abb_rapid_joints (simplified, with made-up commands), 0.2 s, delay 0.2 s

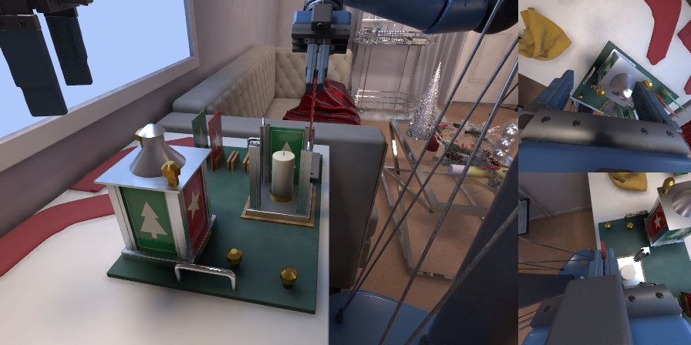R joints 7 -25 130 45 -95 -74, 319 -86 1057, 18 69 -70, 97 -26 0, 6. L joints -14 37 73 1 -108 -155, 630 73 1097, 3 -2 -100, 18 -98 3, 94. Torso joints 845. Base. Camera 439 402 1179, -5 -86 -51, -100 6 0
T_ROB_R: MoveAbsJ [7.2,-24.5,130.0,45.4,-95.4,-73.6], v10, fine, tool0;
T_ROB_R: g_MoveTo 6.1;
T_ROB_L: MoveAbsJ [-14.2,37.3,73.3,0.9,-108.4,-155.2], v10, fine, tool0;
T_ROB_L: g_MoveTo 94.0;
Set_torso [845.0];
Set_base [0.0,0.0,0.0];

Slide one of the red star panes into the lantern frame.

T_ROB_R: MoveAbsJ [10.5,-25.3,119.9,47.6,-89.8,-83.6], v300, fine, tool0;
T_ROB_R: g_MoveTo 0.1;
